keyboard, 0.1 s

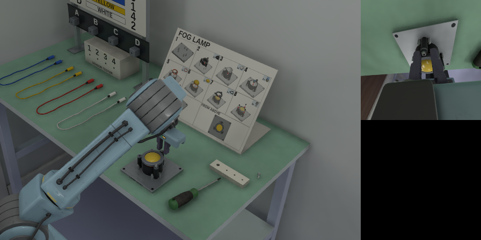R -14 934 1096, -4 100 4, 75 5 -66, 17. Base. Camera 1807, 3 60 80, 100 -5 0

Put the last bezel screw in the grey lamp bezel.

> d5 r3 s1
